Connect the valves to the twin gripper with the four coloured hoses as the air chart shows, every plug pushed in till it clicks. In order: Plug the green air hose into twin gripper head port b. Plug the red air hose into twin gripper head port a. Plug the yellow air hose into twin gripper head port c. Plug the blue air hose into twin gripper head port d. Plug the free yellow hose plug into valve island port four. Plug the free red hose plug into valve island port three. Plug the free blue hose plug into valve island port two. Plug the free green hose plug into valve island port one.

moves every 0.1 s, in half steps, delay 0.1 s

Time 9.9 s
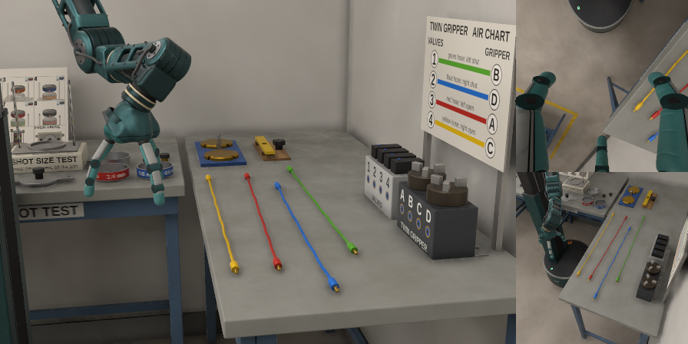C516 R442591549500600500599500515148t500416653i573542653m427542653e418533603

hold
B500500503
B500500511
B500500522
R501500502 B500500533
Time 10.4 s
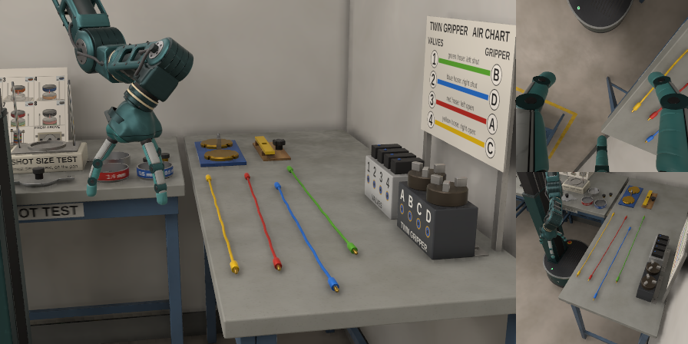C516 R444591551500600500599500517148t500416653i573542653m427542653e418533603

B500500544
R503500503 B500500553
B500500562
B500500568
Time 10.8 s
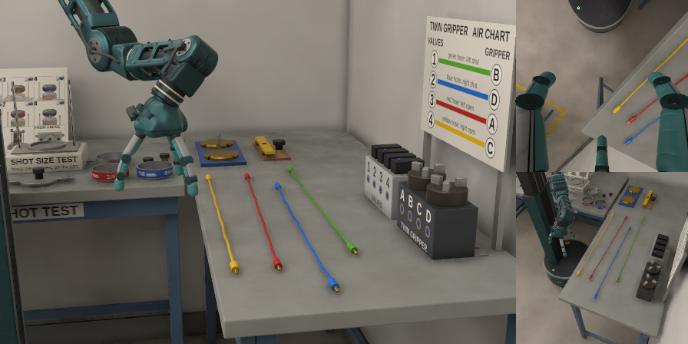C516 R456591563500600500596500530148t500416653i573542653m427542653e422533611

B500500575
B500500579
B500500583
B500500583
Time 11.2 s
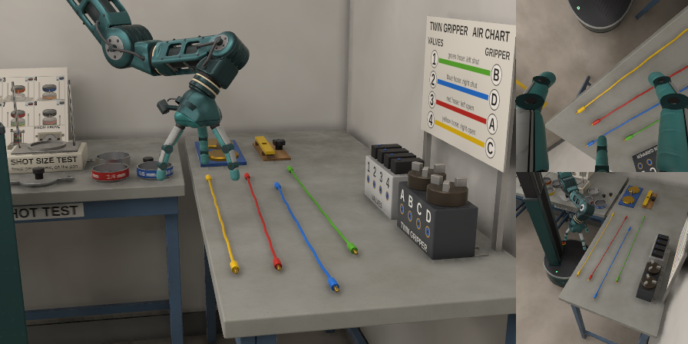C516 R471591585500600500587500550148t500416653i573542653m427542653e428533624

B500500583
B500500582
B500500579
B500500574
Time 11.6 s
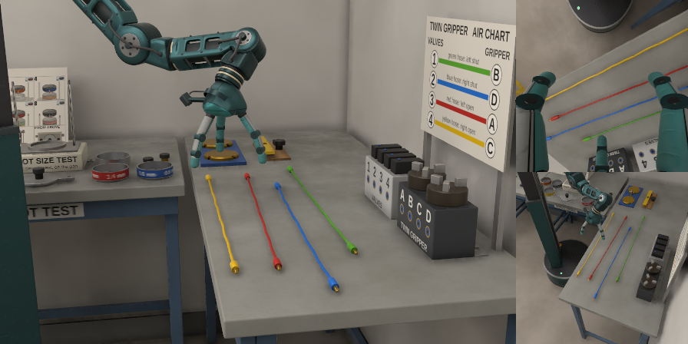C516 R482591613500600500573500569148t500416653i573542653m427542653e431533641

B500500567
B500500559
B500500551
B500500541
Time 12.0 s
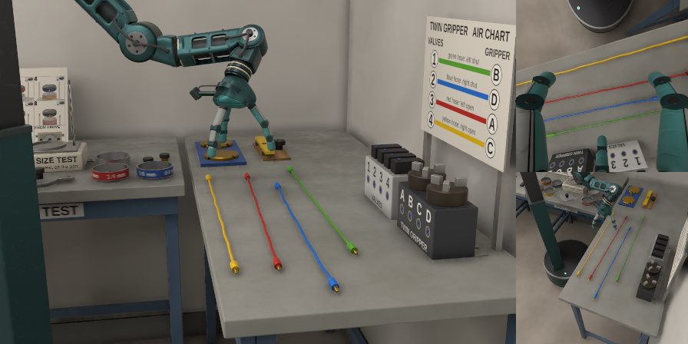C516 R486591636500600500558500581148t500416653i573542653m427542653e431533655

R499500498 B500500531
B500500520
hold
R499500498 B494500496
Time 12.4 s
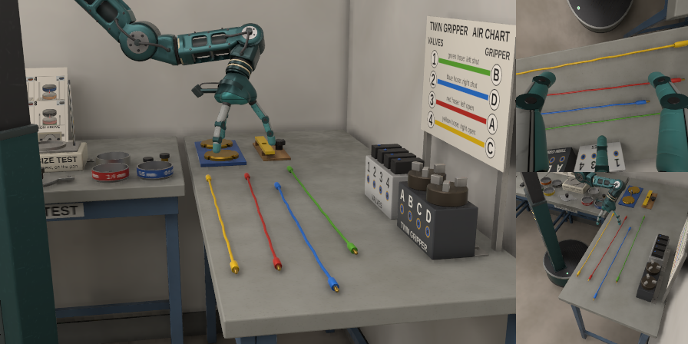C516 R486591646500600500552500586148t500416653i573542653m427542653e429533661

B482500481
B468501465
R496496489 B456502451
R493496485 B446503441
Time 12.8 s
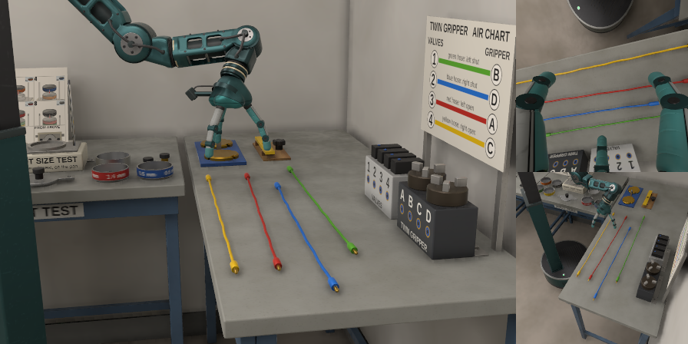C516 R482591631500600499557501582148t500416653i573542653m427542653e426533653

B438504435
B435504432
R499498502 B435504431
B438504435
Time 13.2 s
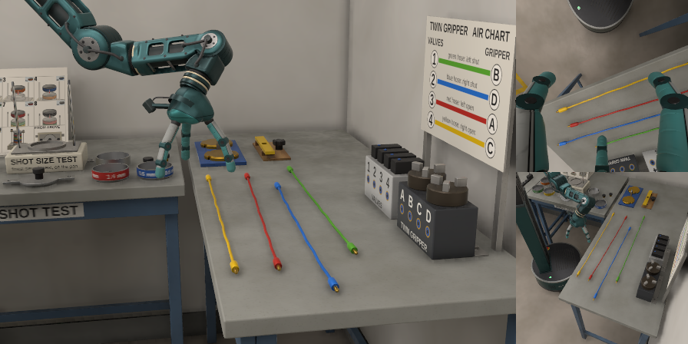C516 R461591586500600500572500570148t500416653i573542653m427542653e412533621

B445503441
B454502452
B466502464
B479501479
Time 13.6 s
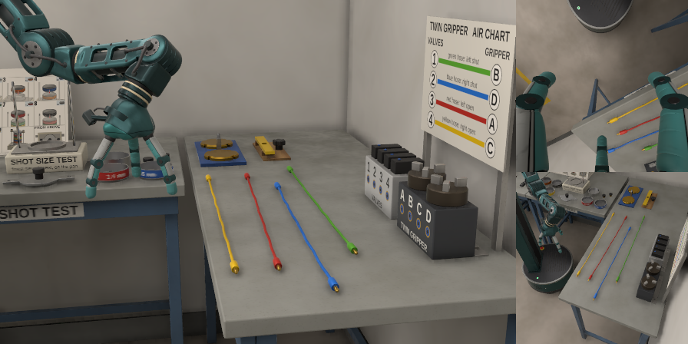C516 R437591553500600501582499557148t500416653i573542653m427542653e394533593

R507502508
R507502510
hold
hold
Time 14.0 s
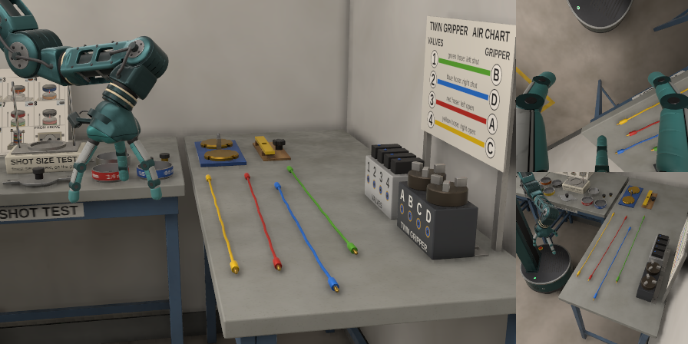C516 R434591550500600500583500556148t500416653i573542653m427542653e389533588

hold
hold
hold
hold
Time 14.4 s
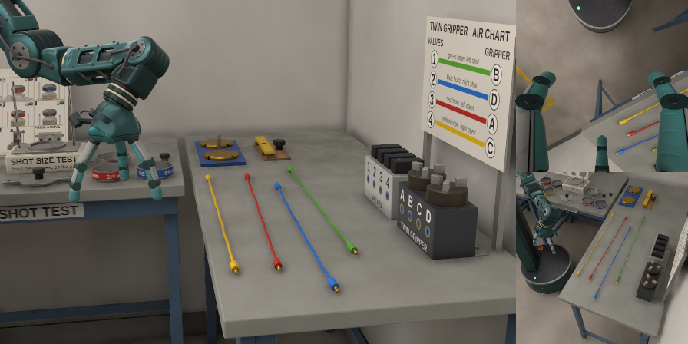C516 R434591550500600500583500556148t500416653i573542653m427542653e389533588

hold
B501500499
B505500493
B511500484
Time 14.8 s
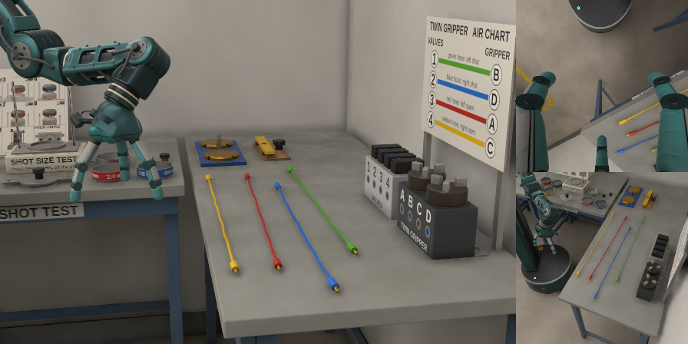C516 R434591550500600500583500555148t500416653i573542653m427542653e389533588

B518500472
R502502501 B525499462
B531499451
B537498444
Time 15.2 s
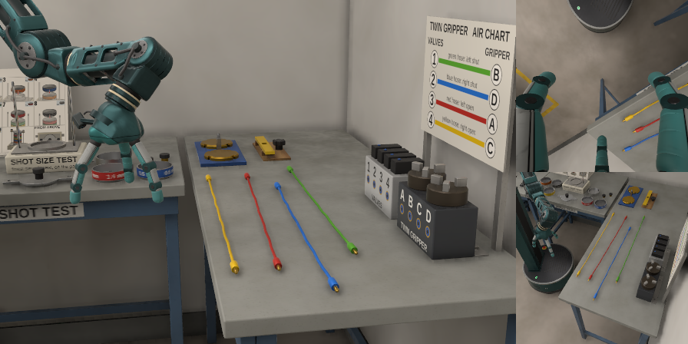C516 R436591545500600500587500549148t500416653i573542653m427542653e394533587

R502500499 B542497436
B546497429
R501500498 B550496424
B554496421
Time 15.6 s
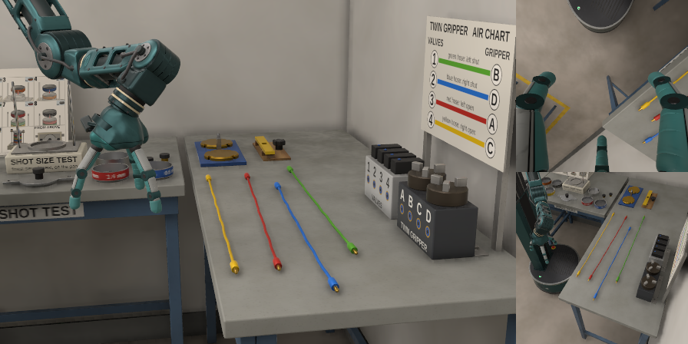C516 R439591534500600500595500532148t500416653i573542653m427542653e405533583

B557495417
R502502499 B558495415
B558494414
B558495416
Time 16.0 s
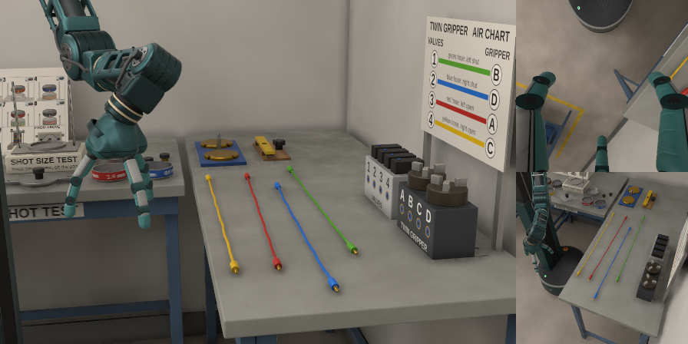C516 R441591518500600500600500508148t500416653i573542653m427542653e419533574

B558495417
B556495420
B553495423
B550496429
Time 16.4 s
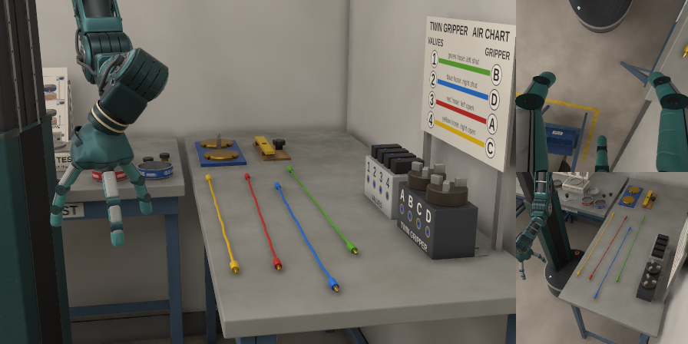C516 R438591502500600500599500484148t500416653i573542653m427542653e430533562

B547496436
B542497442
B536497450
B530498458
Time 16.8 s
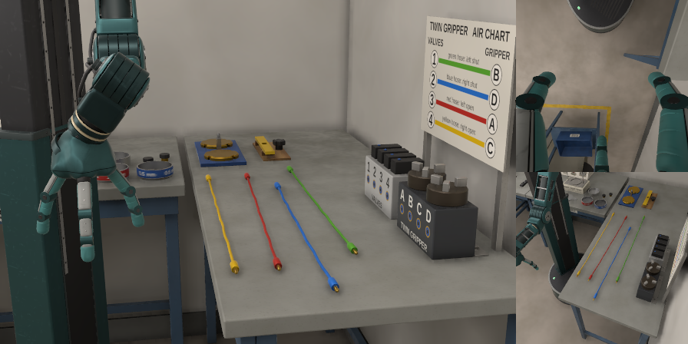C516 R434591491500600500594500466148t500416653i573542653m427542653e437533551

R499498502 B524498467
R501498502 B517498477
B511499485
hold
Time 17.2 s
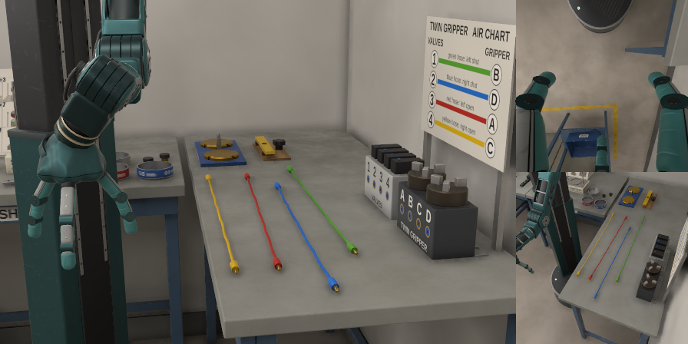C516 R432591485500600500591500458148t500416653i573542653m427542653e441533544

hold
hold
hold
hold
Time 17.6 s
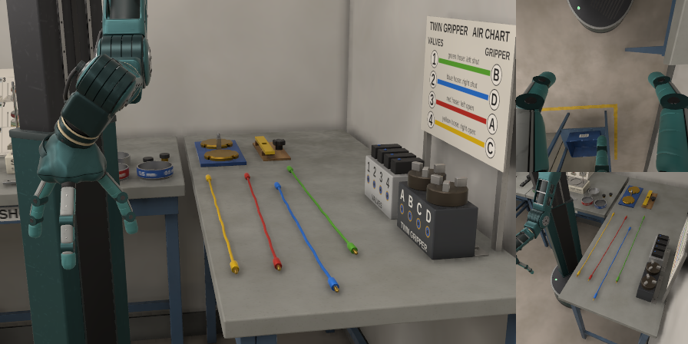C516 R432591485500600500591500458148t500416653i573542653m427542653e441533543

hold
hold
hold
hold
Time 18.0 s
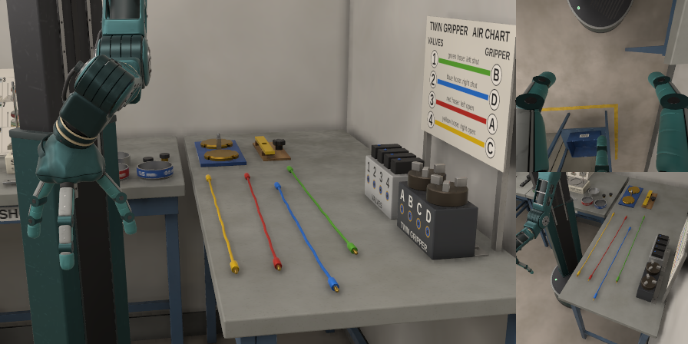C516 R431591485500600500590500457148t500416653i573542653m427542653e441533543

Rt500508503i497498502m503498502
Rt500538510i483490507m517490507
Rt500571507i464479510m536479510
Rt500592489i453473507m547473507
